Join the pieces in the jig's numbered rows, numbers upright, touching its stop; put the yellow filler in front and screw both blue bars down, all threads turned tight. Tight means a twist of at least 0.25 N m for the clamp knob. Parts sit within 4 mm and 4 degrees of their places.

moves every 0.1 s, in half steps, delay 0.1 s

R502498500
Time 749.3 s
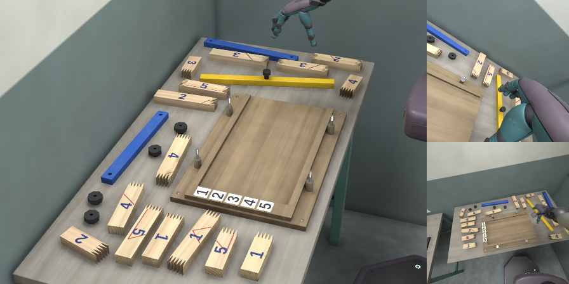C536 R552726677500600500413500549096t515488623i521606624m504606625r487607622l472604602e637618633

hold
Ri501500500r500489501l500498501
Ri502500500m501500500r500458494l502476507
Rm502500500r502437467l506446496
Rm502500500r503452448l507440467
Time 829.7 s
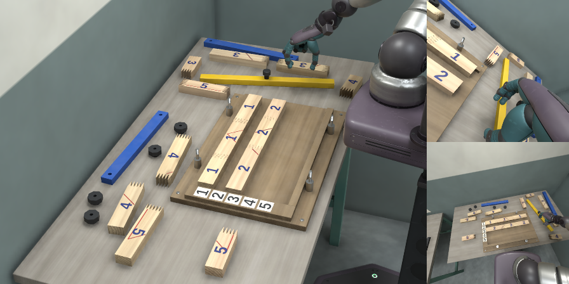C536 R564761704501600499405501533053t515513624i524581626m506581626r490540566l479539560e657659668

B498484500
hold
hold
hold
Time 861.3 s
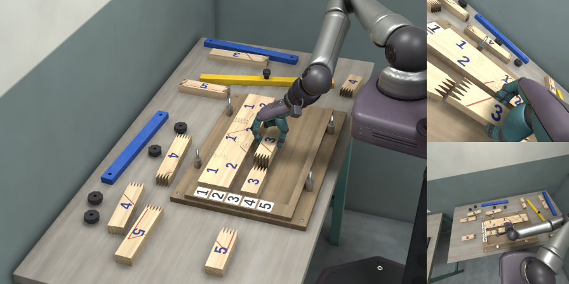C536 R533778624500600500406500534036t515521624i524571625m505571625r490543556l478542551e591704697

R502514498500500500500
hold
hold
R502506498
R501510496498500498500e500512500
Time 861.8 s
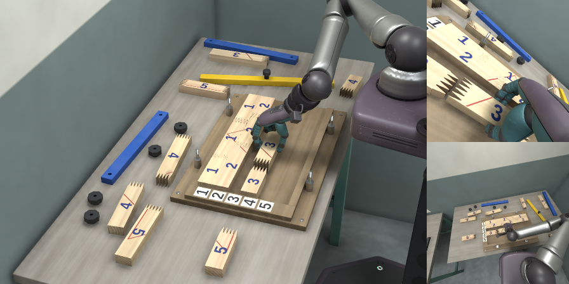C536 R533781623500600500406500534036t515521624i524571625m505571625r490543556l478542551e589706697

R501512494
R500508490
R500504490
R496500487
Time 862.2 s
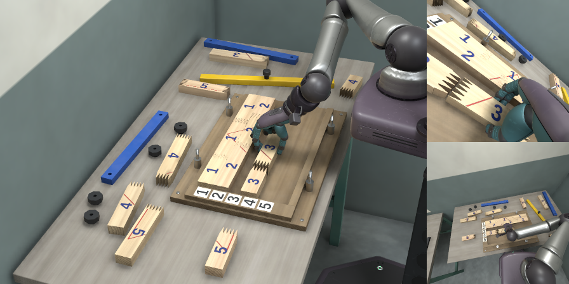C536 R533783623501600499406501534036t515521624i524571625m505571625r490543556l478542551e589708696

R495498481
R492498474
R492500472
R492500474e470520485
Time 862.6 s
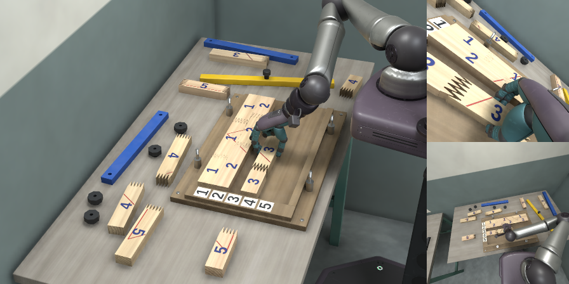C536 R532783620501600499406501534036t515521624i524571625m505571625r490543556l478542551e583709694

R495498483e481514491
R498498489
hold
hold
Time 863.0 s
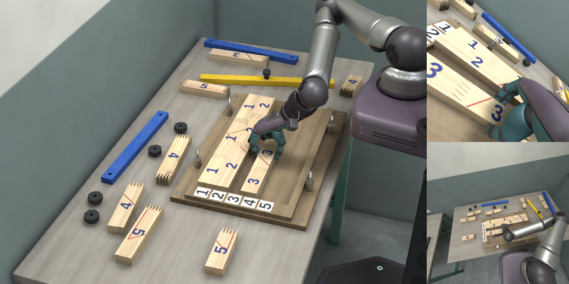C536 R531783617501600500406501534036t514521624i524571625m505571625r490543556l478542551e581711693

R501500494t503531490i498484496m501485495
Rt501511498i499494499m500495499
R503500494t500499500i500501500m500501500
R505500495t500497500i501503500m499503500
R507500495t501496500i501505500m500505500
R507496497t501487500i500514500m500514500r500498504l500499504
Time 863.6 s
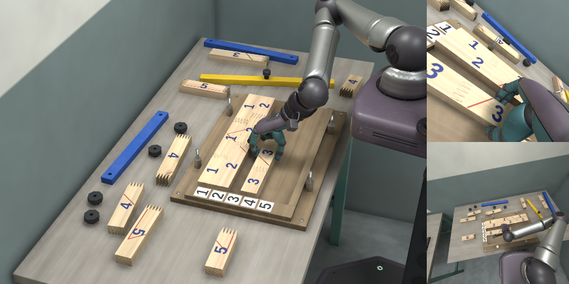C536 R531783617501600499406501534040t514518624i523573625m505573625r490543556l478542551e581711693

R506484499t501490500i500512500m501511500r500499503l500499503
R504468503t501495500i500505500m501505500r500498506l501498506
R500458514500504500500m501502500r500499504l500499503
R499456530500508500500t500501500r500500504l500500503e530472513
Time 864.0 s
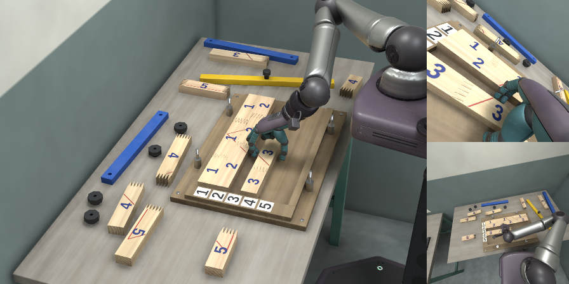C536 R531780616501600499406501534062t515508624i524585626m506585625r490541561l478540556e581709693

R494468560500518500500t500501500m500499500r500500502l500500502e557478523
R492482590500526500500m500499500r500500502l501499502e579480527
R489492618500536500500l501500501e594476529
R488498634502540500500r500500502l501500501e597478526
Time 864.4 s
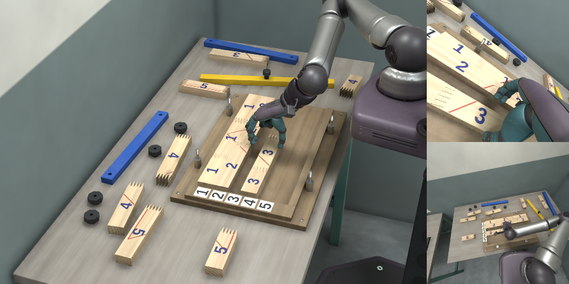C536 R530775624501600499409501541061t515509624i524584626m506584625r490541564l478539558e588706696

R487500642502542500500r500499501e594478521
R485498643502544502500r500499501e585482514
R485498643500544502500e576484508
R485498643500544502500e564490504
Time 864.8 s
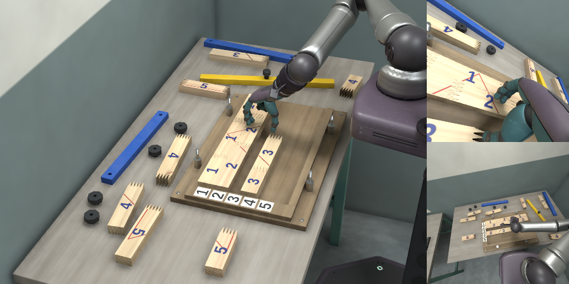C536 R528775646501600499420501561060t515509624i524584626m506584625r490540566l479539559e603702700

R487498644500544500500e554492503
R485500643502544500500e540494502
R485500643502544500500e528498501
R485498643502544500500e522498502
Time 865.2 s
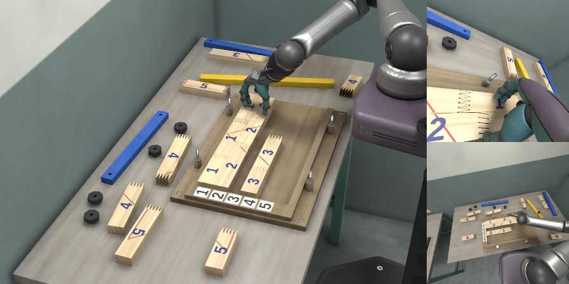C536 R525775669500600499438501578060t515509624i524584626m506584625r490540566l479539559e613701701

R487498644502544500500e510502500
R487498642500544500500e504506501
R485498643502544500500e492508501
R485498641502544500500e484510501
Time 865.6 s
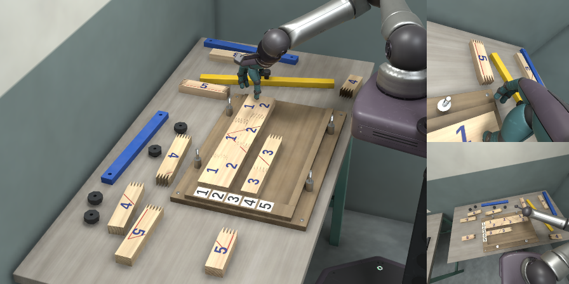C536 R522775693500600499459501591060t515509624i524584626m506584625r490540566l479539559e616701701

R485498643502544500500
R485498641502544500500
R485496643502544500500e456512497
R485496641502544500500
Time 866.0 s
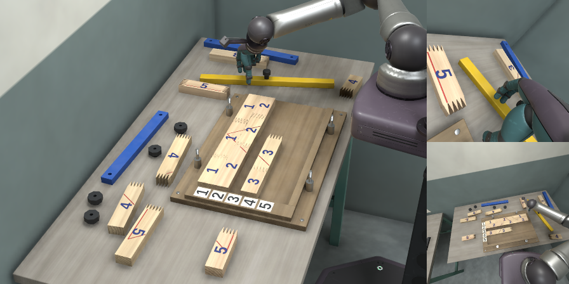C536 R519776716500600499482501598060t515509624i524584626m506584625r490540566l479539559e612702701

R485498641502544500500
R485498641502544500500
R485498641502544500500
R484500637502542500500
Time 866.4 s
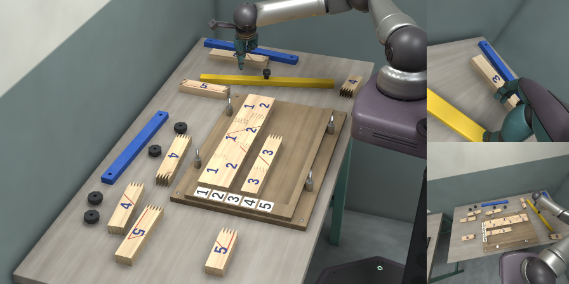C536 R517775740500600499507501600060t515509624i524584626m506584625r490540566l479539559e603704700

R486508621502536500500
R490518598502530500500
R494530564502520500500
R499536534502512500500
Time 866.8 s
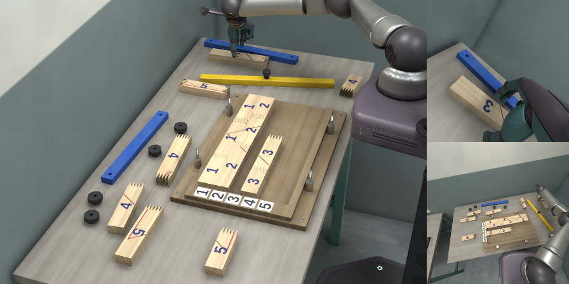C536 R514776761500600499528501596060t515509624i524584626m506584625r490540566l479539559e588707696

R500528512
R502516502
hold
hold
